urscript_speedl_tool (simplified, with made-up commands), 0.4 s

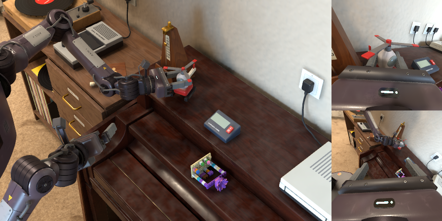R -225 934 880, 17 44 88, 91 -42 4, 110. L 31 1123 1328, 96 4 28, 28 -1 -96, 46. Camera 2141, -3 69 72, 100 4 0

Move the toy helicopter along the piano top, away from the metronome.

right: speedl(in_tool([0.000, 0.000, 0.000, 0.00, 0.00, 0.00]), a=5)
right: rq_move(0)
left: speedl(in_tool([0.134, 0.023, 0.064, -0.06, -0.03, 0.01]), a=5)
left: rq_move(171)
